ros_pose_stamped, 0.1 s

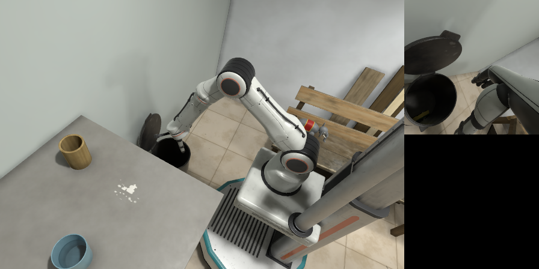R 592 -106 562, -17 -15 -98, 57 -82 2, 136, tips 21 -16 175, 30 146 178, 5 149 178, -18 150 173, -39 145 147. Camera 208 624 1654, 21 -58 -78, -87 -48 12
pose: {position: {x: 0.5921, y: -0.1061, z: 0.5618}, orientation: {x: 0.949, y: 0.296, z: -0.102, w: 0.045}}
gripper: {position: 0.1363}
thumb: {thumb_x: 0.0210, thumb_y: -0.0159, thumb_z: 0.1751}
index: {index_x: 0.0302, index_y: 0.1464, index_z: 0.1777}
middle: {middle_x: 0.0054, middle_y: 0.1493, middle_z: 0.1780}
ring: {ring_x: -0.0177, ring_y: 0.1501, ring_z: 0.1727}
little: {little_x: -0.0391, little_y: 0.1451, little_z: 0.1469}

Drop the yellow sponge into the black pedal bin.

finished: true
